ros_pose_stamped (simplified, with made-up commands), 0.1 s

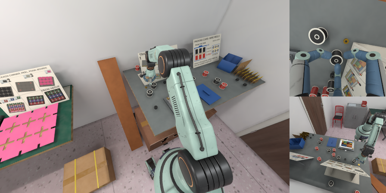R 605 -135 907, -2 0 -100, 93 -35 -2, 33, tips 0 -25 132, 21 12 132, -21 12 133. Base. Head -25 52. Camera 41 179 1521, 56 -26 -79, -42 -91 0
pose: {position: {x: 0.6049, y: -0.1347, z: 0.9068}, orientation: {x: -0.823, y: -0.568, z: 0.007, w: 0.005}}
gripper: {position: 0.0328}
thumb: {thumb_x: 0.0000, thumb_y: -0.0246, thumb_z: 0.1321}
index: {index_x: 0.0213, index_y: 0.0119, index_z: 0.1323}
middle: {middle_x: -0.0211, middle_y: 0.0120, middle_z: 0.1328}
base: {forward: 0.0000, left: 0.0000, turn_left: 0.000}
head: {pan: -0.435, tilt: 0.907}

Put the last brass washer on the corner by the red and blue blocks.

pose: {position: {x: 0.6292, y: -0.1150, z: 0.8797}, orientation: {x: -0.801, y: -0.599, z: 0.004, w: 0.002}}
gripper: {position: 0.0331}
thumb: {thumb_x: 0.0000, thumb_y: -0.0247, thumb_z: 0.1322}
index: {index_x: 0.0214, index_y: 0.0119, index_z: 0.1322}
middle: {middle_x: -0.0208, middle_y: 0.0119, middle_z: 0.1326}
head: {pan: -0.436, tilt: 0.905}
